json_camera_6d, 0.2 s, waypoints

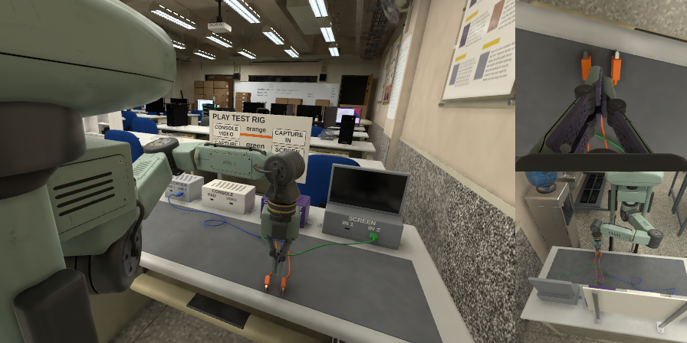R 47 227 570, -5 96 28, -99 -9 14, 0. Base. Camera 435, 5 -96 -28
{"arm": {"position": [0.047, 0.227, 0.570], "rotation": [-0.159, 0.274, -0.949, -0.986, -0.089, 0.140], "gripper": 0.000}, "base": [0.000, 0.000, 0.000]}

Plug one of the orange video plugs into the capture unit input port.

{"arm": {"position": [0.046, 0.247, 0.578], "rotation": [-0.150, 0.276, -0.949, -0.988, -0.083, 0.132], "gripper": 0.000}, "base": [0.000, 0.000, 0.000]}
